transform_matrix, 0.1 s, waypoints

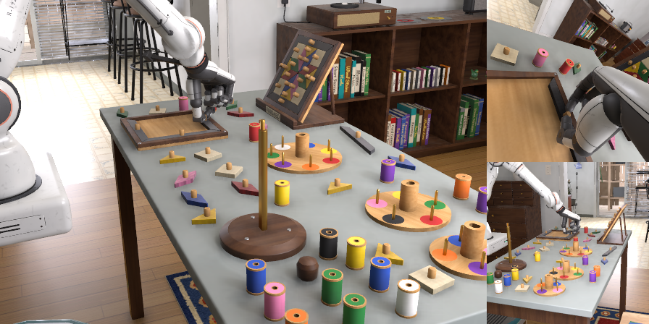R 605 267 778, 3 4 -100, 73 69 5, 2, tips 25 48 154, 26 80 157, 9 64 89, -15 60 80, -31 59 72. Base. Camera 98 -1131 1246, 37 85 -37, 91 -41 -1
matrix: -0.687 0.726 0.034 0.605 0.727 0.686 0.037 0.267 0.003 0.050 -0.999 0.778; gripper: 0.002; thumb: 0.025 0.048 0.154; index: 0.026 0.080 0.157; middle: 0.009 0.064 0.089; ring: -0.015 0.060 0.080; little: -0.031 0.059 0.072
base: 0.000 0.000 0.000

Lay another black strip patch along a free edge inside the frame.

matrix: -0.697 0.716 0.031 0.605 0.717 0.696 0.038 0.267 0.005 0.049 -0.999 0.782; gripper: 0.007; thumb: 0.025 0.043 0.154; index: 0.025 0.087 0.156; middle: 0.009 0.063 0.092; ring: -0.015 0.060 0.081; little: -0.030 0.058 0.075
